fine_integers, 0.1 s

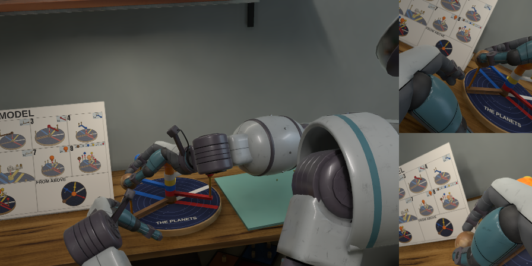R 547 527 154, 10 82 -56, 99 -13 -1, 17, tips 23 32 154, 23 84 156, 9 55 93. L 417 533 103, 48 -63 -61, -82 -57 -5, 119, tips 21 14 152, 30 -130 154, 6 -130 155. Base. Camera -573 572 757, 90 -18 -40, -20 -98 -2
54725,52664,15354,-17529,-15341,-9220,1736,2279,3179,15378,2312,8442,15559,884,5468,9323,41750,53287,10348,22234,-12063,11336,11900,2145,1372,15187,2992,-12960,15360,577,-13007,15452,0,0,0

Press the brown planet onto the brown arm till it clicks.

54800,52666,14580,-17554,-15359,-9197,333,2079,3679,15278,2315,8011,15537,884,5467,9333,41812,53339,10274,22230,-12057,11333,11900,2133,1349,15194,2994,-12955,15362,583,-13030,15449,4,-1,-2
